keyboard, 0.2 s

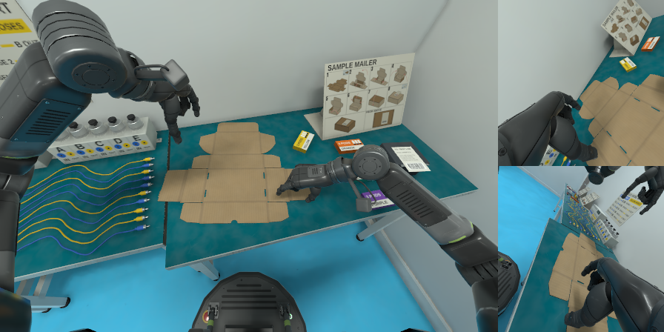R 137 491 266, -17 99 3, -97 -17 16, 54, tips 15 0 124, 16 93 125, 6 44 74, -10 40 67, -21 39 60. L -145 276 339, 3 100 3, -28 4 -96, 54, tips 15 0 125, 16 -93 125, 6 -44 74, -10 -41 66, -21 -39 60. Base. Head 0 47. Camera 570, 0 79 61, 100 0 0

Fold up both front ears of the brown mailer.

R> f10 x17 thumb 0 8 -11 index 0 -10 -15 L> a36 f8 s26 i1 e10 l1 x14 thumb 0 -6 -9 index 0 9 -14
